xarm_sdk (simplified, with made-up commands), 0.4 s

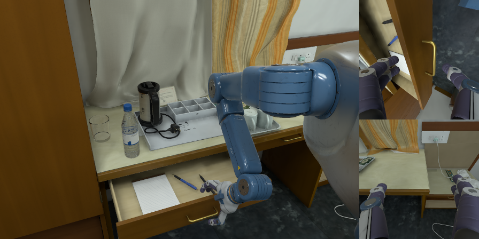R 598 -424 836, 89 28 -36, 31 -95 4, 126, tips 0 -75 146, 12 74 147, -12 74 147. L 230 334 653, 50 39 -77, -82 -7 -56, 86, tips 0 55 145, 12 -48 146, -12 -47 146. Camera -439 485 1384, 86 -7 -51, -8 -100 0
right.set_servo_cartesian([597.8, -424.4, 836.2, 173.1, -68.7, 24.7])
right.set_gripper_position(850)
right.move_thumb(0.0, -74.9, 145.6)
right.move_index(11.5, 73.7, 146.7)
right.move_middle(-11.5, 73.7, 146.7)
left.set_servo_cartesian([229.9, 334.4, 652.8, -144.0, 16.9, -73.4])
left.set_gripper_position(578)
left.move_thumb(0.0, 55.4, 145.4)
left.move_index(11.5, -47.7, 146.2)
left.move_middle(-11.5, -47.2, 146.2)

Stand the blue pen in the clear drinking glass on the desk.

right.set_servo_cartesian([597.7, -423.9, 835.9, 173.3, -68.8, 24.7])
right.move_index(11.5, 73.6, 146.8)
right.move_middle(-11.5, 73.6, 146.8)
left.set_servo_cartesian([250.8, 335.9, 663.1, -157.1, 22.9, -82.7])
left.set_gripper_position(368)
left.move_thumb(0.0, 42.1, 141.5)
left.move_index(11.5, -27.7, 130.7)
left.move_middle(-11.5, -27.3, 130.7)
